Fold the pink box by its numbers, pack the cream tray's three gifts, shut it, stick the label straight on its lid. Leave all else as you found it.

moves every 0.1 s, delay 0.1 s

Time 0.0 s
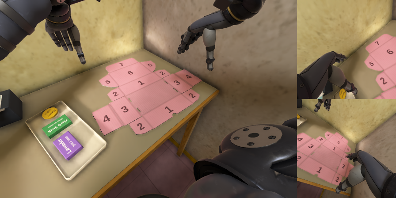C547 R537555343500600500443500582096t515488623i521606624m504606625r487607622l472604602e615512276 L440559358500600500557500418096t515512623i521394624m504394625r487393622l472396602e415541273 E466546

hold
R500498500 L500498500
R500495500e500495500 L500495500e500495500
R500490500e500489500 L500489500e500489500
R500485499e500484500 L500484499e499484500
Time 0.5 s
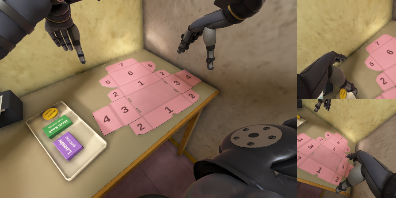C547 R537555343500600500443500582096t515488623i521606624m504606625r487607622l472604602e615512276 L440559358500600500557500418096t515512623i521394624m504394625r487393622l472396602e415541273 E466546

R500480499e500481500 L500480499e500481500
R500476499e500479500 L500476500e501478500
R500474500e499478500 L500474500e502476500
R500476500e499479500 L500477500e501478500
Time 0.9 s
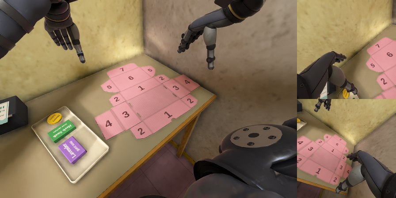C547 R537554343500600500443500582096t515488623i521606624m504606625r487607622l472604602e615512276 L440558358500600500557500418096t515512623i521394624m504394625r487393622l472396602e415540273 E466546

R500479500e500480501 L500480500e500480500
R499480500e500479501 L500480500e500480500
R500479500e500479500 L500479500e500479500
R500478500e500479500 L500479499e500479500
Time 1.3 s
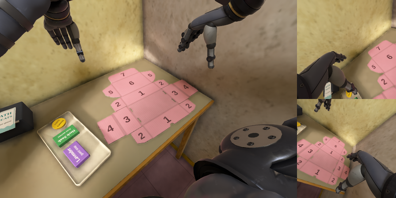C547 R537553343500600500443500582096t515488623i521606624m504606625r487607622l472604602e615512276 L440558358500600500557500418096t515512623i521394624m504394625r487393622l472396602e416540273 E466546

R500479500e500479500 L500480499e499480500
R500480500e500479500 L499479500e500479500
R500480500e500480500 L499480500e500479500
R500479500e500480500 L500479500e500479500
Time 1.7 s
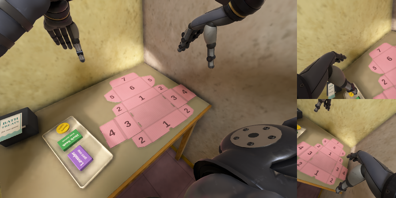C547 R537553343500600500443500582096t515488623i521606624m504606625r487607622l472604602e615512276 L440557358500600500557500418096t515512623i521394624m504394625r487393622l472396602e415540273 E466546

R500480499e500480500 L500480500e500480500
R500480499e500480500 L500480500e500480500
R500480500e500480500 L500480500e500480500
R500480500e500480500 L500480500e500480500
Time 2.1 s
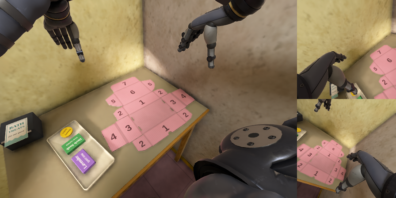C547 R537553343500600500443500582096t515488623i521606624m504606625r487607622l472604602e615512276 L440557358500600500557500418096t515512623i521394624m504394625r487393622l472396602e415540273 E466546

R500481500e500480500 L500481499e500481500
R500480500e500480500 L500480499e500481500
R499480500e500480500 L500480500e500480500
R499481499e500480500 L500481500e500480500
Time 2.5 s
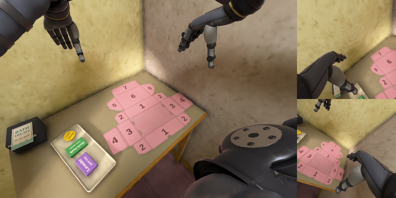C547 R537553343500600500443500582096t515488623i521606624m504606625r487607622l472604602e615512276 L440557358500600500557500418096t515512623i521394624m504394625r487393622l472396602e415540273 E466546

R500481499e500480500 L500481500e500481500
R500482500e501480500 L500482500e499482500
R500486500e501481500 L500486500e498484500
R500492500e500488500 L499492500e498490499
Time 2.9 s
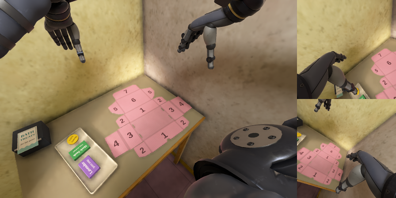C547 R537555343500600500443500582096t515488623i521606624m504606625r487607622l472604602e615512276 L440559358500600500557500418096t515512623i521394624m504394625r487393622l472396602e415541273 E466546

hold
R500499500 L500499500
hold
hold
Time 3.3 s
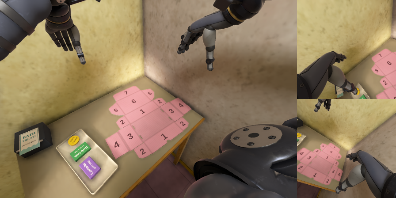C547 R537555343500600500443500582096t515488623i521606624m504606625r487607622l472604602e615512276 L440559358500600500557500418096t515512623i521394624m504394625r487393622l472396602e415541273 E466546

hold
B500500501
B500500508
B500500521
L499500499 B500500537
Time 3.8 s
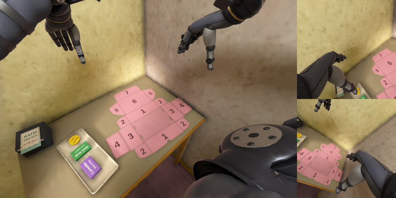C547 R537555343500600500443500582096t515488623i521606624m504606625r487607622l472604602e615512275 L440559358500600500557500418096t515512623i521394624m504394625r487393622l472396602e415541274 E466546

R497499500 L497500499 B500500549
R496499499 L496500499 B500500559
B500500567
B500500572
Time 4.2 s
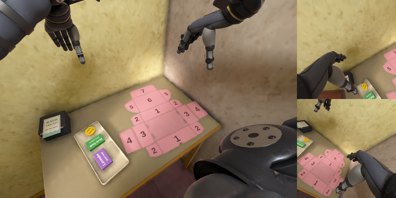C547 R536555343500600500443500582096t515488623i521606624m504606625r487607622l472604602e615512276 L440559358500600500557500418096t515512623i521394624m504394625r487393622l472396602e415541273 E466546

R500500500 L500499499 B500500574
B500500573
B500500570
B500500563
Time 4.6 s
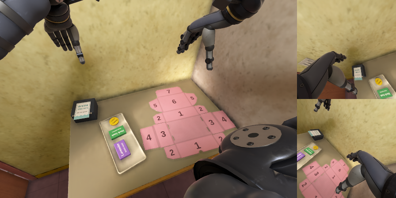C547 R536555343500600500443500582096t515488623i521606624m504606625r487607622l472604602e617512273 L440559358500600500557500418096t515512623i521394624m504394625r487393622l472396602e416541276 E466546

B500500553
B500500542
R502500499 B500500529
L502500500 B500500515
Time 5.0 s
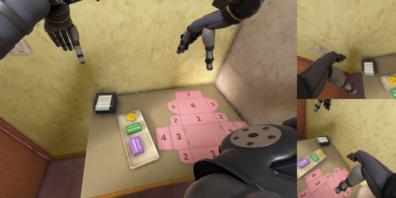C547 R536555343500600500443500582096t515488623i521606624m504606625r487607622l472604602e616512275 L440559358500600500557500418096t515512623i521394624m504394625r487393622l472396602e416541274 E466546

R502500499 L503500501
R502499500
hold
hold
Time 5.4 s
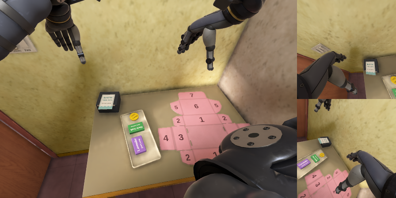C547 R537555343500600500443500582096t515488623i521606624m504606625r487607622l472604602e615512276 L440559358500600500557500418096t515512623i521394624m504394625r487393622l472396602e415541273 E466546

hold
hold
hold
hold
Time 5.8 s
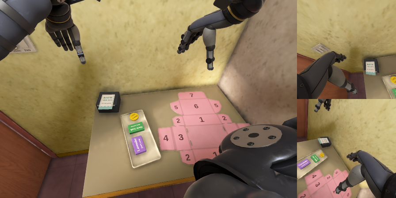C547 R537555343500600500443500582096t515488623i521606624m504606625r487607622l472604602e615512276 L440559358500600500557500418096t515512623i521394624m504394625r487393622l472396602e415541273 E466546

hold
R500500501
R499501502
R499502505501499500500e503506508
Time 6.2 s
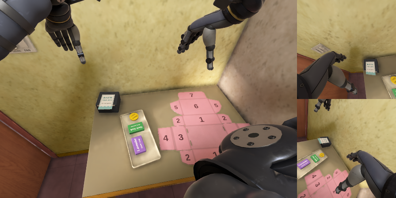C547 R536555343500600500443500582096t515488623i521606624m504606625r487607622l472604602e615512276 L440559358500600500557500418096t515512623i521394624m504394625r487393622l472396602e415541273 E466546

R500502508501498500500e504511513
R500503511501497500500e504514517
R499505513502497499500e504516520
R497506515502497499500e505519523
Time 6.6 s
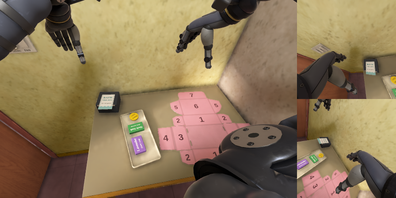C547 R536557348500600502440499580096t515488623i521606624m504606625r487607622l472604602e617518283 L440559358500600500557500418096t515512623i521394624m504394625r487393622l472396602e415541273 E466546

R496508518502496500500e503522526
R496509520503496500500e502526528
R495511522503497500500e500529531
R493513524503497500500e498533533
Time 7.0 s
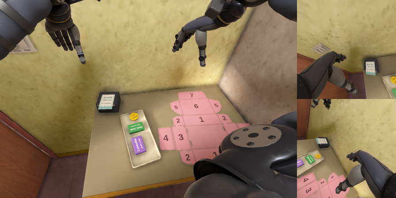C547 R534561357500600505436496577096t515488623i521606624m504606625r487607622l472604602e618529296 L440559358500600500557500418096t515512623i521394624m504394625r487393622l472396602e415541273 E466546

R491515526503497500500e495536534
R489517527503498500500e492539534
R487519526502498500500e488542534
R484522526502499501500
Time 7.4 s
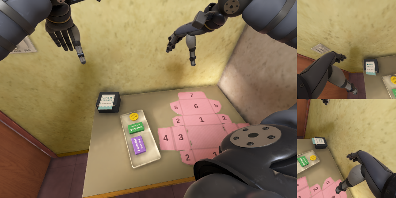C547 R530568368500600509433493574096t515488623i521606624m504606625r487607622l472604602e614546311 L440559358500600500557500418096t515512623i521394624m504394625r487393622l472396602e415541273 E466546

R482524526502500501500
R480525524e476546529
R477527523e472545526
R475528520501501500500e468544523
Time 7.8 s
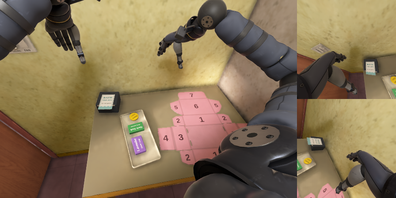C547 R521579379498599510433491574096t515488623i521606624m504606625r487607622l472604602e603566323 L440559358500600500557500418096t515512623i521394624m504394625r487393622l472396602e415541273 E466546

R473530517500502500500e466545519
R471530514499502500500e463542516
R470530510498502500500e461541512
R469530507498502500500e460539508
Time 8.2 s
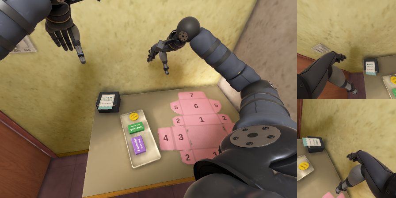C547 R509592385498600508435493576096t515488623i521606624m504606625r487607622l472604602e587584330 L440559358500600500557500418096t515512623i521394624m504394625r487393622l472396602e415541273 E466546

R469530503497502499500e459537504
R469528500497502499500e459533501
R469526497497502499500e460529499
R470524495497502498500e462526497
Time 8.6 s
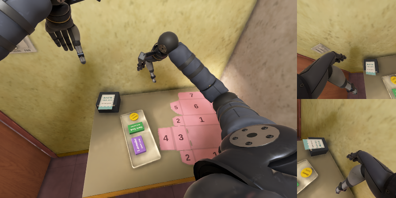C547 R495605386500600503437497578096t515488623i521606624m504606625r487607622l472604602e570599331 L440559358500600500557500418096t515512623i521394624m504394625r487393622l472396602e415541273 E466546

R472522493497502498500e464522495
R474519492497501499500e467519494
R477516491497501499500e470516493
R479514491497501499500e473513493
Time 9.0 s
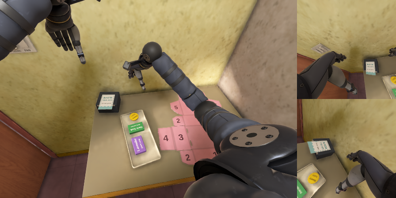C547 R484613382502600498439503579096t515488623i521606624m504606625r487607622l472604602e555607329 L440559358500600500557500418096t515512623i521394624m504394625r487393622l472396602e415541273 E466546

R482512491497501498500e478510494
R486509492e482508495
R490506494499500499500e487506495
R493504496e491504497
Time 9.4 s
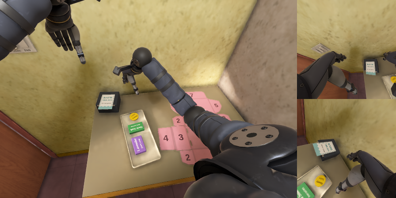C547 R478617379504600495440507580096t515488623i521606624m504606625r487607622l472604602e547611326 L440559358500600500557500418096t515512623i521394624m504394625r487393622l472396602e415541273 E466546

R496502498
hold
hold
hold
B494500500
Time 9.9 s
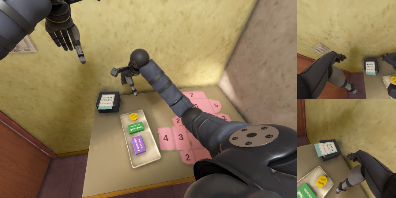C547 R477618378504600495440507580096t515488623i521606624m504606625r487607622l472604602e546611326 L440559358500600500557500418096t515512623i521394624m504394625r487393622l472396602e415541273 E466546

B482500500
B468500500
B455500499
B446500499
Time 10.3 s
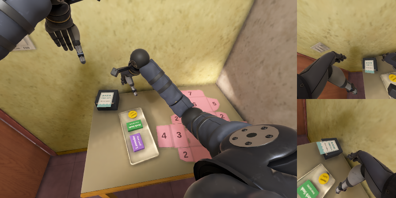C547 R477619378505600494440507579096t515488623i521606624m504606625r487607622l472604602e549611321 L441560358500600499557499418096t515512623i521394624m504394625r487393622l472396602e418541269 E466546

B441500499
B440500500
B444500500
R498502502499500500500 B452500500
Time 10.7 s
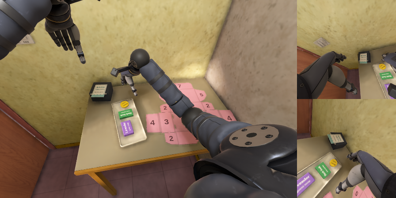C547 R476617379504600495440506580096t515488623i521606624m504606625r487607622l472604602e547612324 L440559358500600500557500418096t515512623i521394624m504394625r487393622l472396602e416541272 E466546

B462500499
B475500499
B489500499
B499500494
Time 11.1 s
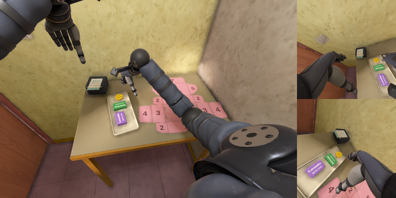C547 R476617379504600495440506580096t515488623i521606624m504606625r487607622l472604602e545612327 L440558358500600500557501418096t515512623i521394624m504394625r487393622l472396602e414541275 E466546

B502500483
B501500470
R504499500 L504499499 B500500458
L506497498 B499500447
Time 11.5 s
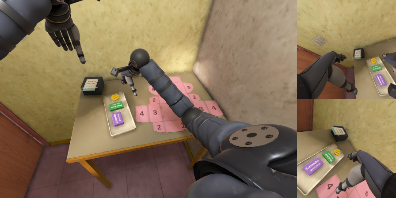C547 R477618378504600494440507579096t515488623i521606624m504606625r487607622l472604602e549611325 L440559358500600500557500418096t515512623i521394624m504394625r487393622l472396602e417541274 E466546

R503499499 B499500439
L501501501 B500500432
R500500501500501500500 B501500427
B500500424
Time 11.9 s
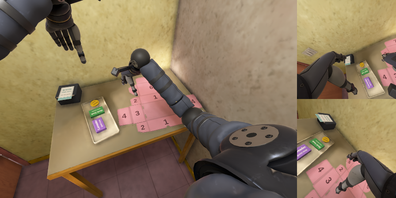C547 R477618378504600494440507580096t515488623i521606624m504606625r487607622l472604602e549611325 L441559358500600500557500418096t515512623i521394624m504394625r487393622l472396602e417541276 E466546

L501499500 B500500423
B500500424
B500500427
R499500499 B500500432
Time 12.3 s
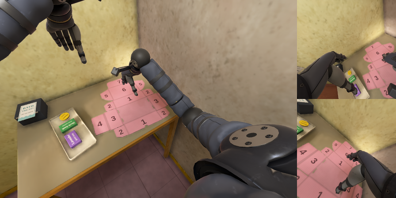C547 R477618378504600494440507580096t515488623i521606624m504606625r487607622l472604602e549611325 L441559358500600500557500418096t515512623i521394624m504394625r487393622l472396602e417541276 E466546

B500500439
R499500499 B500500449
B500500459
L498499498 B500500470
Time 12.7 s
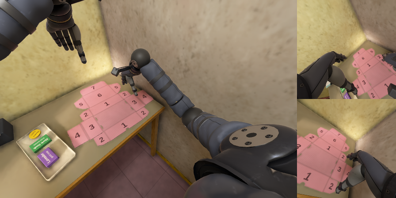C547 R477618378504600494440507580096t515488623i521606624m504606625r487607622l472604602e546611325 L441559358500600500557500418096t515512623i521394624m504394625r487393622l472396602e416541273 E466546

R498500499 B500500482
hold
R497499499 L498500499
hold
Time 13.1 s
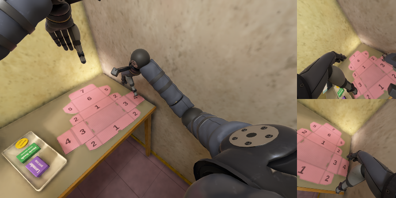C547 R477618378504600494440507580096t515488623i521606624m504606625r487607622l472604602e546611326 L440559358500600500557500418096t515512623i521394624m504394625r487393622l472396602e415541273 E466546

R500500500500499500500
hold
R501500500
hold
